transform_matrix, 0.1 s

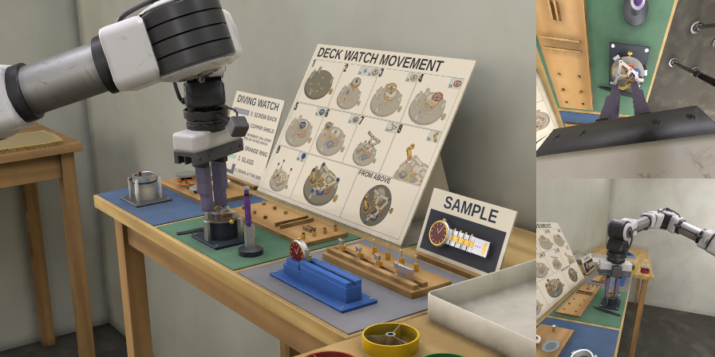R 647 210 900, 2 1 -100, -82 -57 -2, 21. Base. Camera 369 -1132 1281, 26 93 -25, 96 -28 -5
matrix: 0.573 -0.820 0.020 0.647 -0.820 -0.573 0.010 0.210 0.003 -0.022 -1.000 0.900; gripper: 0.021
base: 0.000 0.000 0.000

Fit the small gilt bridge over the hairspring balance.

gripper: 0.036
